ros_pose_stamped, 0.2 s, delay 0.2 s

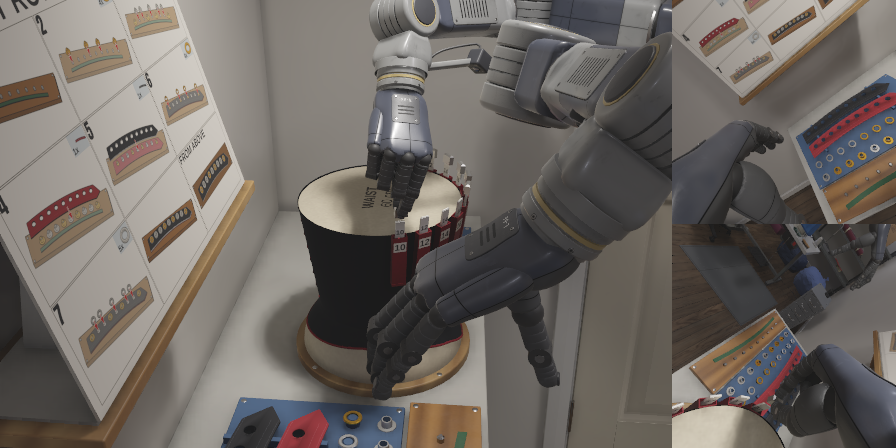R 506 -14 295, 18 1 -98, -21 98 -3, 0, tips 15 38 124, 17 56 125, 6 45 63, -10 43 56, -22 42 51. L 430 393 362, 0 0 -100, -100 0 0, 96, tips 15 12 123, 21 -106 124, 4 -106 125, -13 -107 122, -28 -104 102. Base. Camera 445 861 728, 14 -87 -46, -99 -14 -5
right_pose: {position: {x: 0.5063, y: -0.0135, z: 0.2954}, orientation: {x: -0.108, y: 0.990, z: -0.005, w: 0.092}}
right_gripper: {position: 0.0000}
right_thumb: {thumb_x: 0.0154, thumb_y: 0.0380, thumb_z: 0.1239}
right_index: {index_x: 0.0170, index_y: 0.0556, index_z: 0.1253}
right_middle: {middle_x: 0.0065, middle_y: 0.0449, middle_z: 0.0629}
right_ring: {ring_x: -0.0098, ring_y: 0.0428, ring_z: 0.0559}
right_little: {little_x: -0.0219, little_y: 0.0420, little_z: 0.0506}
left_pose: {position: {x: 0.4299, y: 0.3934, z: 0.3625}, orientation: {x: 0.707, y: -0.707, z: -0.001, w: 0.001}}
left_gripper: {position: 0.0960}
left_thumb: {thumb_x: 0.0150, thumb_y: 0.0120, thumb_z: 0.1231}
left_index: {index_x: 0.0211, index_y: -0.1057, index_z: 0.1242}
left_middle: {middle_x: 0.0040, middle_y: -0.1062, middle_z: 0.1253}
left_ring: {ring_x: -0.0126, ring_y: -0.1069, ring_z: 0.1215}
left_little: {little_x: -0.0282, little_y: -0.1044, little_z: 0.1022}
base: {forward: 0.0000, left: 0.0000, turn_left: 0.000}

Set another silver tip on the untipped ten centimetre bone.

right_pose: {position: {x: 0.5079, y: -0.0162, z: 0.2857}, orientation: {x: -0.108, y: 0.990, z: 0.004, w: 0.090}}
right_gripper: {position: 0.0003}
right_thumb: {thumb_x: 0.0162, thumb_y: 0.0465, thumb_z: 0.1213}
right_index: {index_x: 0.0175, index_y: 0.0478, index_z: 0.1226}
right_middle: {middle_x: 0.0065, middle_y: 0.0449, middle_z: 0.0628}
right_ring: {ring_x: -0.0100, ring_y: 0.0421, ring_z: 0.0563}
right_little: {little_x: -0.0214, little_y: 0.0416, little_z: 0.0509}
left_pose: {position: {x: 0.4301, y: 0.3932, z: 0.3625}, orientation: {x: 0.707, y: -0.707, z: -0.001, w: 0.001}}
